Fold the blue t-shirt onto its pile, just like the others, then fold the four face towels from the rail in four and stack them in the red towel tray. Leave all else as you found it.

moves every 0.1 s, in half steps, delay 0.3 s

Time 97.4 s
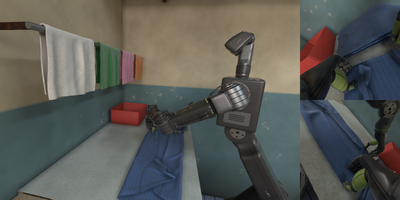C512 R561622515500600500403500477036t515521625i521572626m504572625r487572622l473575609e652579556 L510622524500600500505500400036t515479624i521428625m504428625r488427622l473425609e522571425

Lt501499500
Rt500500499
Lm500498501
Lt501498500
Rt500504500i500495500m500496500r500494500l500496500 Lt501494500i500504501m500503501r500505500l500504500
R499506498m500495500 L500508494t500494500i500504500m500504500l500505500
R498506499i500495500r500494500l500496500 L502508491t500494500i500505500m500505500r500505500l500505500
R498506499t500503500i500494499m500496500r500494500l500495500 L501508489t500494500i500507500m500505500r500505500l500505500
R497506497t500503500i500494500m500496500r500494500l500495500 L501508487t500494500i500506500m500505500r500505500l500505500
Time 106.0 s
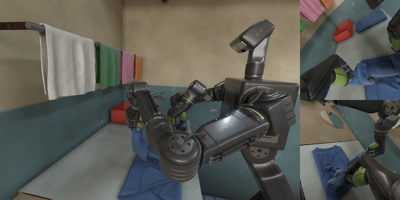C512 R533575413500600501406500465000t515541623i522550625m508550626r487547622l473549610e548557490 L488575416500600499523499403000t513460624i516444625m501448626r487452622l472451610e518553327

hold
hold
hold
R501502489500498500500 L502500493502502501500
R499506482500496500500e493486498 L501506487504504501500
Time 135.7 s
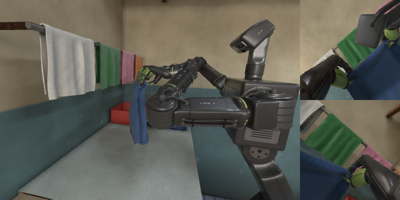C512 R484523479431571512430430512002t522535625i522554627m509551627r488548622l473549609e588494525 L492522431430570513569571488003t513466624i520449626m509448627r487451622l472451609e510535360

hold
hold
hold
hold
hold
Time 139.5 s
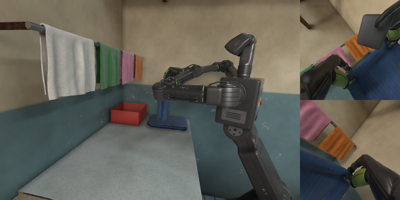C512 R545523570442571541443429541002t521535625i522554627m509552627r487548622l473549609e659494566 L532522524442571541558571459003t514466624i520448626m509448627r487453621l472451609e517534451

hold
hold
R499498498
hold
hold
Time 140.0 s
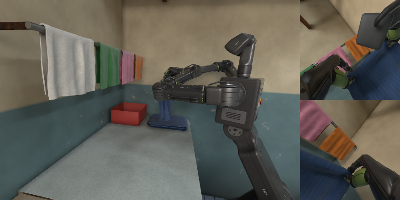C512 R545522570443571541442429540002t521535625i522554627m509552627r487548622l473549609e659494566 L531522524442571541558571459003t514466624i520448626m509448627r487453621l472451609e517534451

hold
hold
hold
hold
hold
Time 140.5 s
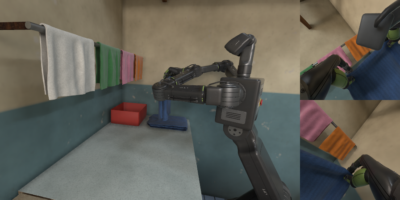C512 R545522570443571541442429540002t521535625i522554627m509552627r487548622l473549609e659494566 L531522524442571541558571459003t514466624i520448626m509448627r487453621l472451609e517534451

hold
hold
hold
hold
hold
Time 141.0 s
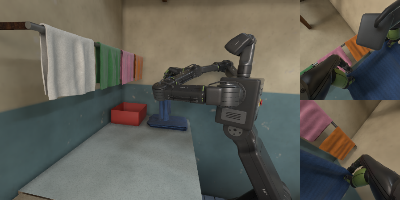C512 R545522570443571541442429540002t521535625i522554627m509552627r487548622l473549609e659494566 L531522524442571541558571459003t514466624i520448626m509448627r487453621l472451609e517534451

hold
hold
hold
hold
hold
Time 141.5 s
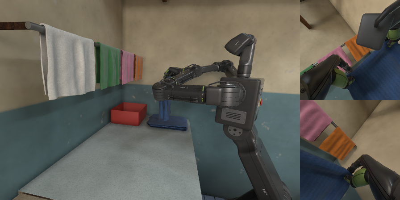C512 R545522570443571541442429540002t521535625i522554627m509552627r487548622l473549609e659494566 L531522524442571541558571459003t514466624i520448626m509448627r487453621l472451609e517534451

hold
hold
hold
hold
R495498505 L498498501
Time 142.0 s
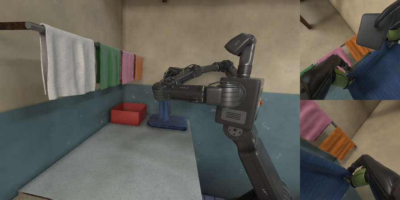C512 R545522570443571541442429540002t521535625i522554627m509552627r487548622l473549609e659494566 L531522524442571541558571459003t514466624i520448626m509448627r487453621l472451609e517534451

R491496513501500502500 L494498510500500500500
R485496521 L488498518501500502500
R479498528501498502500 L484498525501498502500
R473498532 L481500530
R472496534501498502500 L480498532501498502500
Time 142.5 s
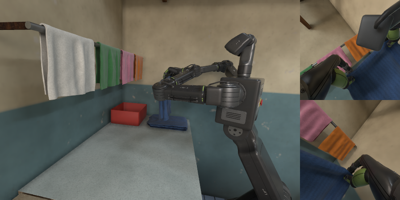C512 R543522572442570541442429540002t521535625i522554627m509552627r487548622l473549609e658495566 L530522526442570541557571460003t514466624i520448626m509448627r487453621l472451609e517534452

R470496535501498504500 L477498531
R470496535501498504500 L475498531502500501500
R470498533501498504500 L475500530502498501500e503498505
R469496531 L472500528e503496505
R467498532501498502500 L472498528503498503500e503500505
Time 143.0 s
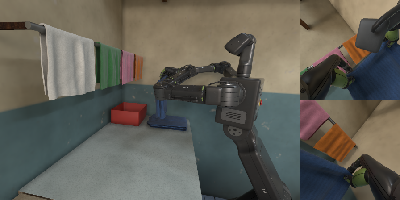C512 R535522582440569540442428538002t521535625i522554627m509552627r487548622l473549609e654498567 L524522536440569540558572462003t514466624i520448626m509448627r487453621l472451609e519535455

R467498532501498504500 L472498528e503500505
R467498530501498504500 L470498529501500502500
R466498528501498504500 L468500527501500502500
R464498526501500504500 L467500523503500503500
R464498526501500504500e460510496 L466502521503500503500
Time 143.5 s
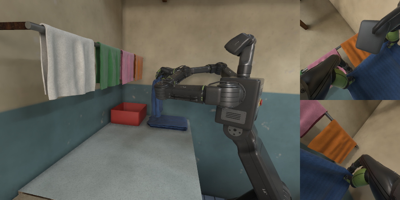C512 R526522591438567540443426535002t521535625i522554627m509552627r487548622l473549609e647500568 L516522545437567539557574464003t514466624i520448626m509448627r487453621l472451609e520534457

R464498526502500506500e460512496 L464502522503500503500
R466500526502502506500e458520499 L463502524
R463500524503502505500e455536502 L463504522503502503500
R463502522503500505500e458552505 L463504522503502503500
R466504519e460558505 L462504519503500503500
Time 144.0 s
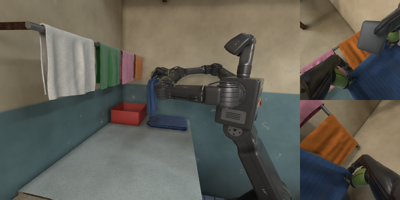C512 R516522599435565540445424534002t521535625i522554627m509552627r487548622l473549609e638503567 L506522552435565540555576466003t514466624i520448626m509448627r487453621l472451609e521534458

R470502518501502504500e463556502 L467502515503500503500
R476500513503502503500e467544499 L474502511
R484498509e476532496 L481502505501502502500
Re482516496 L489500499
R499498498501500502500
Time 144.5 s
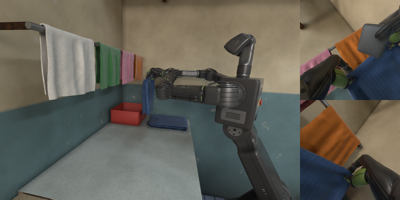C512 R506524605434562542447422532002t521536625i522554627m509552627r487548622l473549609e629515568 L497523559433562541553578468003t514466624i520448626m509448627r487453621l472451609e521534459

hold
R501496498
hold
hold
hold
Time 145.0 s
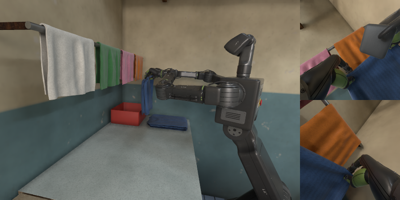C512 R506524605433562542447421532002t521535625i522554627m509552627r487548622l473549609e627517568 L496523559433562541552579467003t514466624i520448626m509448627r487453621l472451609e521535459

hold
hold
hold
hold
hold
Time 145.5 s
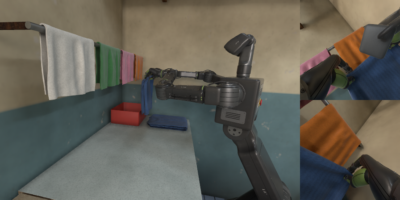C512 R506524605433562542447421532002t521536625i522554627m509552627r487548622l473549609e627517568 L496524559433562541552579467003t514466624i520448626m509448627r487453621l472451609e521535459

hold
hold
hold
hold
hold
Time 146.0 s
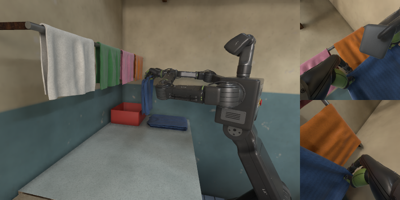C512 R506524605433562542447421532002t521535625i522554627m509552627r487548622l473549609e627517568 L496524559433562541552579467003t514466624i520448626m509448627r487453621l472451609e521535459

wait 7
R503504495e499528502 L503506495
R507510494e496556507 L505514495
R511520495e496582507 L509520495
R513522494e494602500 L511522495e500510500
R510520491e482616486 L513522494e499512496
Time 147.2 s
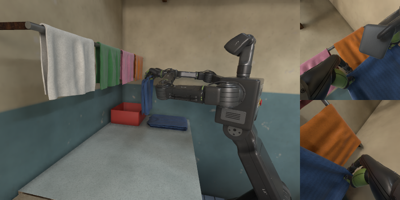C512 R506525605433562542447421532002t521536625i522554627m509552627r487548622l473549609e628523569 L496525559433562541552579467003t514466624i520448626m509448627r487453621l472451609e521535459

R512516493e474620472 L512518493
R514516496e469610461 L512516493
R516518500500500500500e468590457 L514516492
R522522498e482570465 L521522492
R528524497499500498500e504546482 L525524491499500498500
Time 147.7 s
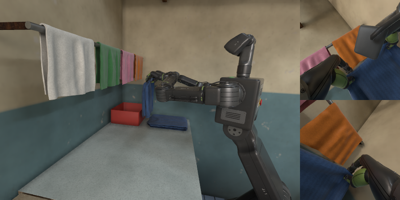C512 R509531604433562542448421532002t521535625i522554627m509552627r487548622l473549609e624551564 L500531558433562542552579467003t514466624i520449626m509448627r487453621l472451609e521538458

R531522492499502498500e517530495 L528524490499500496500
R531520492498502499500e529514507 L532522489499500496500
R533522491497500497500e537504515 L532526489497500495500
R533522491499500496500e537506513 L533524491
R531522492499500496500e533512508 L532524489497500497500
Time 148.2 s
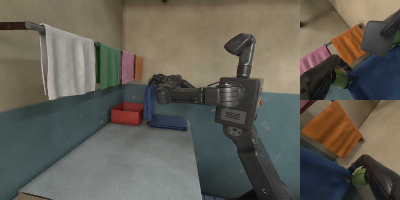C512 R516538604434563541446423534002t521535625i522554627m509552627r487548622l473549609e626564561 L506537557434563541554577467003t514466624i520448626m509448627r487453621l472451609e522542459

R530522490e530514504 L532524489
R530522490498500499500 L530524490499500496500
R530522490497500497500 L530524490499500496500
R531522492 L530526490497500497500
R531522492499502496500 L532526489
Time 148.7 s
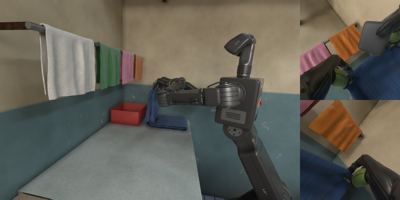C512 R524545602436566540444425535002t521535625i522554627m509552627r487548622l473549609e636568562 L514545555437566540556575465003t514466624i520449626m509448627r487453621l472451609e524546460

R531522492 L532524489499500496500
R530522490499500498500 L530524490
R530524490497500497500 L528524490497500497500
R529524492497500497500 L530526490
R529524492499500496500 L530526490497500497500
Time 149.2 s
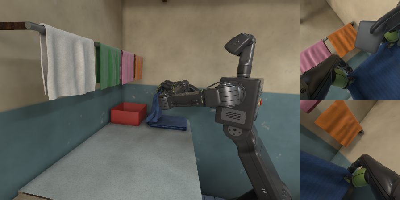C512 R533553600439569539442427537002t521535625i522554627m509552627r487548622l473549609e645572562 L523553554439569539559572464003t514466624i520449626m509448627r487453621l472451609e527551462

R528524490499500496500 L530526490497500497500
R528524490497500497500 L530526490499500496500e510510506
R529524492497500497500 L530524490499500496500
R527522491 L527522491497500497500
R525520491499500498500 L525522491497500497500
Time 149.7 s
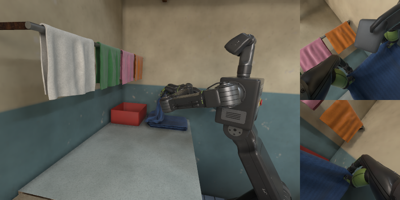C512 R541561598441572537439430538002t521535625i522554627m509552627r487548622l473549609e654575562 L531561552441572537561570462003t514466624i520449626m509448627r487453621l472451609e530556463

R519514493498500499500 L518516491
R513510494498500499500 L512510493499500498500
L507506494
R501498498
hold
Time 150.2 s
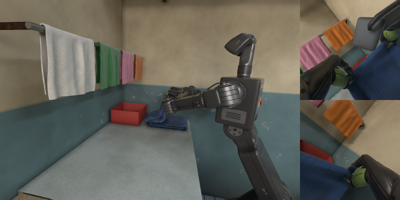C512 R548567597443574536438432540002t521535625i522554627m509552627r487548622l473549609e661576561 L538567551443574536563567461003t514466624i520449626m509448627r487453621l472451609e533559464

hold
hold
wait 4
Le494486502
L501496498e487462506
Le484444509
